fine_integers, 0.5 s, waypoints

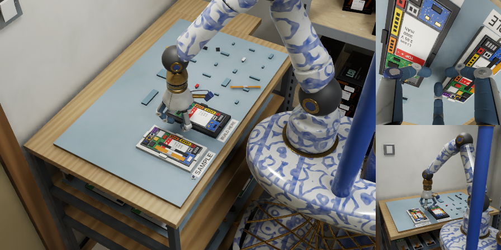R 440 82 44, 0 0 -100, 17 99 0, 30, tips 0 -23 132, 20 11 133, -20 11 133. Base. Camera -15 966 1120, 29 -61 -74, -91 -40 -3
44009,8178,4390,-2703,-31286,-38,2982,0,-2312,13231,1971,1129,13255,-1985,1141,13269,0,0,0

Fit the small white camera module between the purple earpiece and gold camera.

33893,22459,3899,-4032,-31165,-63,2991,0,-2355,13229,1928,1122,13247,-1936,1167,13261,3,3,0
